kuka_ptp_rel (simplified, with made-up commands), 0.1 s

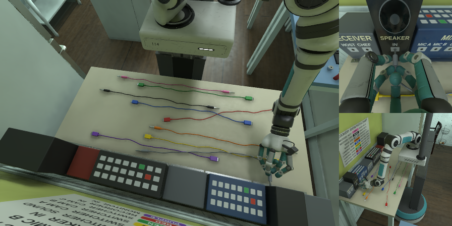R joints -66 71 91 77 -54 124, 482 467 60, 86 0 -51, -41 -59 -70, 22, tips 0 -28 146, 27 -9 147, 5 7 144, 12 -16 93, -9 -3 145. Torso joints 856. Base. Camera 598 126 735, -39 -15 -91, -21 97 -7

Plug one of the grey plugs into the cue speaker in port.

PTP_REL {A1 0.19, A2 0.00, A3 -0.13, A4 -0.10, A5 0.09, A6 -0.15}
GRIP(20.1)
